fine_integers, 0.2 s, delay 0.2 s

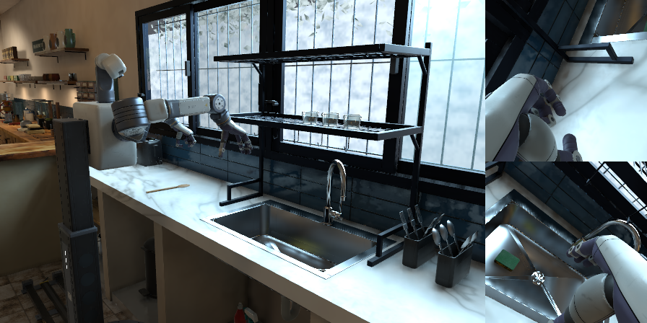R 340 -498 354, 0 0 -100, 100 0 0, 96, tips 15 -12 123, 21 106 124, 4 106 125, -13 107 122, -28 104 102. L 517 115 269, 0 0 -100, -72 69 0, 15, tips 16 -24 106, 18 -64 106, 6 -44 73, -10 -40 65, -21 -39 59. Base. Camera -598 -1632 630, 64 74 -21, 75 -66 0
33985,-49775,35387,22209,22212,11,9600,1492,-1202,12307,2112,10564,12424,394,10632,12533,-1255,10667,12163,-2814,10435,10223,51685,11537,26945,-12337,28876,-73,1477,1648,-2430,10634,1802,-6440,10551,617,-4376,7286,-1012,-3995,6459,-2137,-3894,5860,0,0,0

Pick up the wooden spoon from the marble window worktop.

33992,-49825,35366,22218,22210,-6,9600,1492,-1200,12307,2112,10562,12425,393,10631,12533,-1256,10666,12164,-2814,10435,10224,50496,18043,21777,-7771,30473,24,1868,1699,-2388,10550,1702,-7040,10751,615,-4300,7371,-1012,-3995,6659,-2137,-3894,5960,0,-2,0
